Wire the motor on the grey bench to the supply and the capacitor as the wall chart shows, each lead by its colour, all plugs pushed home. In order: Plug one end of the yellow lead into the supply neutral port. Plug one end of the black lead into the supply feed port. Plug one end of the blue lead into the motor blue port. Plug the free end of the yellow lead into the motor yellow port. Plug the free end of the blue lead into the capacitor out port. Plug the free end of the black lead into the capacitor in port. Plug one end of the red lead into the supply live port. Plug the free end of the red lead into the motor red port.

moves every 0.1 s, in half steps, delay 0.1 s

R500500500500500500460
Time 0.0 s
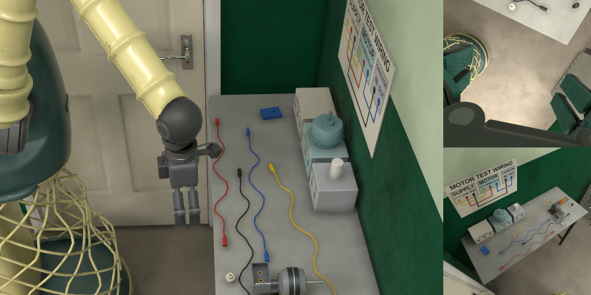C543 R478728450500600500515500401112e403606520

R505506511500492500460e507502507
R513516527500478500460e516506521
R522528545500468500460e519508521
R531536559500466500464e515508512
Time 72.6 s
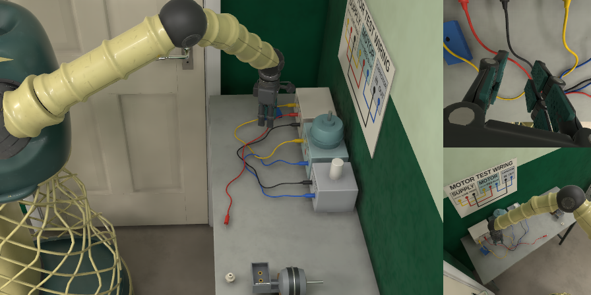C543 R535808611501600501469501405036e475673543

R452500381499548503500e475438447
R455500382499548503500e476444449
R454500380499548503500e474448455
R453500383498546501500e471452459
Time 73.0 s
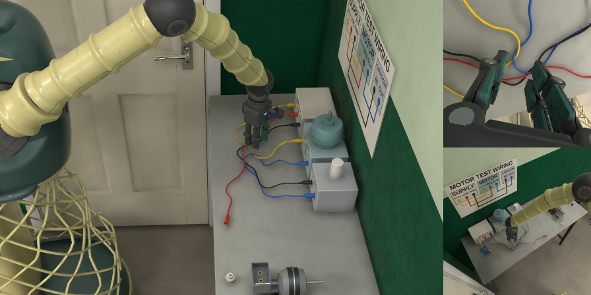C543 R524808585500600501437501423036e469659532

R454500384498548501500
R456500383498548501500
R455500382498546501500
R454500384499546503500e477468457
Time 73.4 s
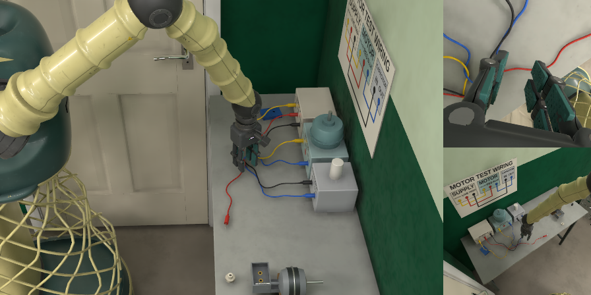C543 R514808559501600500413501450036e462648524

R456502391499548503500e482474457
R463510402498548501500e486482471
R467520416498546501500
R474530438498546501500
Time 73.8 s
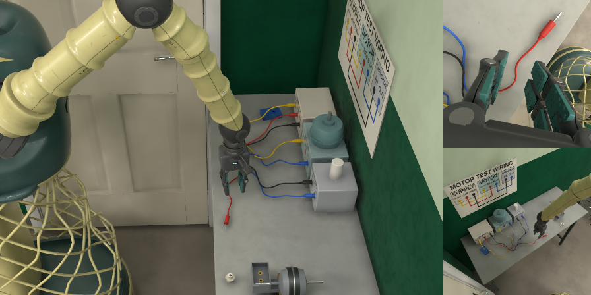C543 R506809536500600501401500484036e458643515

R481536455500544500500
R487538473500534500500
R493532485498520501500
R500516496497508499500
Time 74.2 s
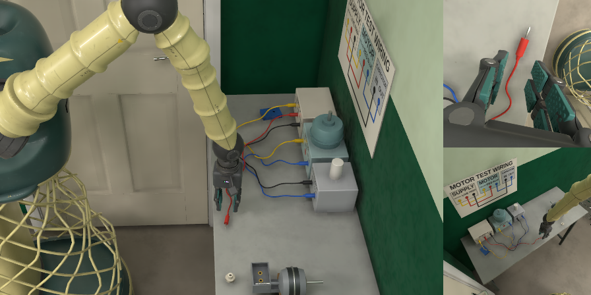C543 R502817527500600501401499513036e460645514

hold
R498498501500500500500
hold
hold
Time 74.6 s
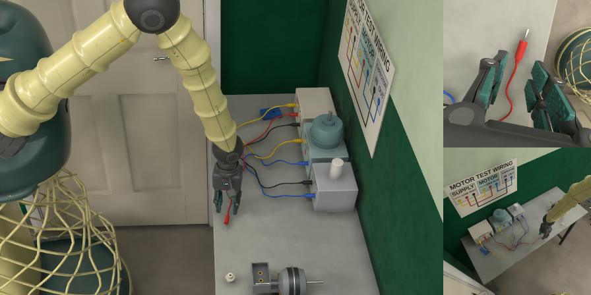C543 R502818527500600500401500515036e462647516

R502512503500502500484
R503522505
R504528502500502500500
R503526501
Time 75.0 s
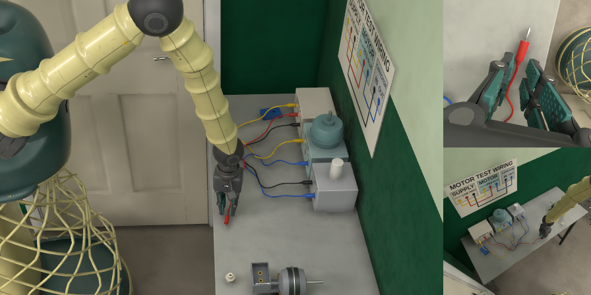C543 R502821527500600500401500516020e463649517

R501522502
R501514502
hold
R500502500
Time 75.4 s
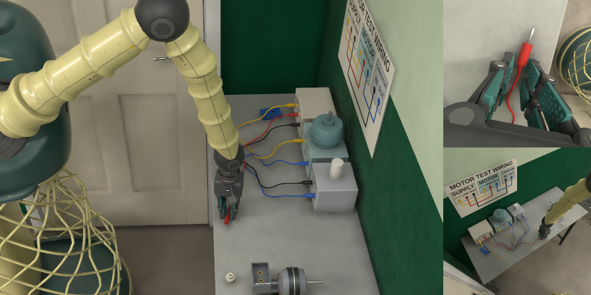C543 R503826527500600500401500516020e466653518

R500500500500500500480
hold
hold
hold
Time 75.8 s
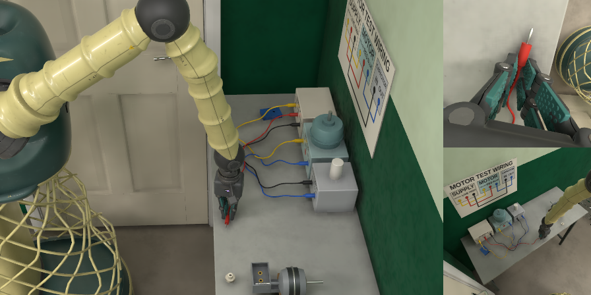C543 R503826527500600500401500516011e466653518

hold
hold
R499482503500492500500
R500462504500480500500
R503444508500466500500e471460473
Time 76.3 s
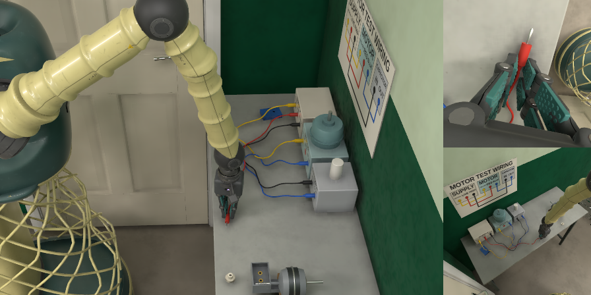C543 R503823528500600500401500512011e465652517

R508434516500452500500e467458467
R524438537500446500500e474468474
R537450562498444501500e487486487
R548472578498444501500
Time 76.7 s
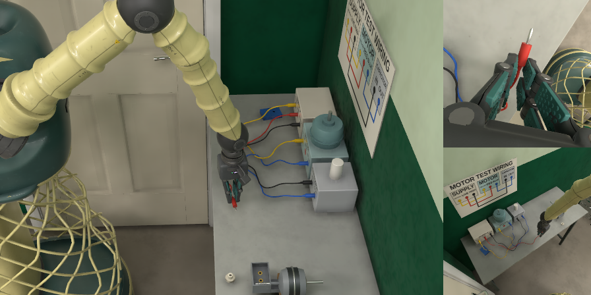C543 R506810534500600500403500476011e459644512

R554490587500446500500
R555498588500444500500
R555500588502444499500
R553500590502446499500e535544506
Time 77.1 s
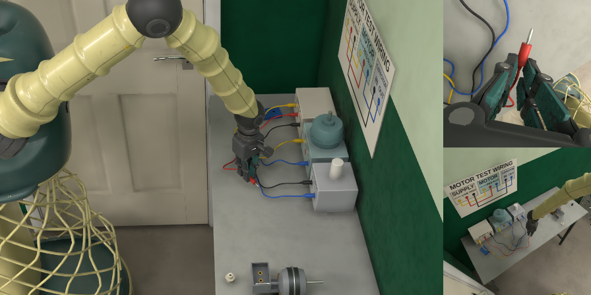C543 R518808552499600499422499438011e463648514

R556500590502446499500e536548508
R556502587502444499500e535552513
R554504584502444499500e534556516
R557510570501446497500e535560511
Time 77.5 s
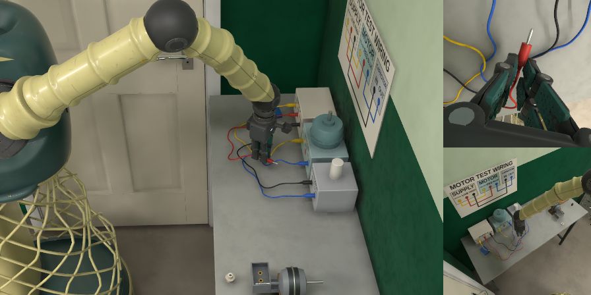C543 R530808572499600500455499411011e470659516

R559520555501446497500
R557528532502444499500
R550532518502448499500
R538526507502470499500
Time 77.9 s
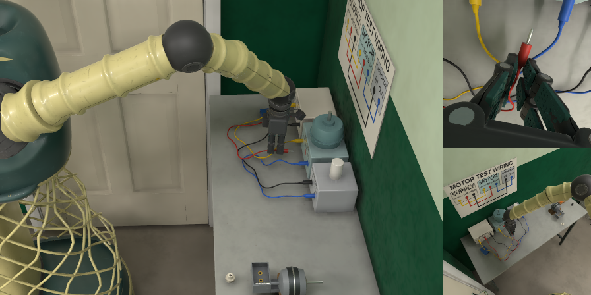C543 R542812582499600500495500400011e478673518

R525520503499490498500
R514510500
hold
hold
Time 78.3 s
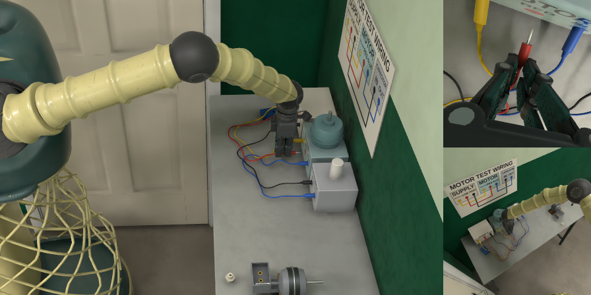C543 R548816583500600500504500400011e481681518

hold
hold
hold
R502500503
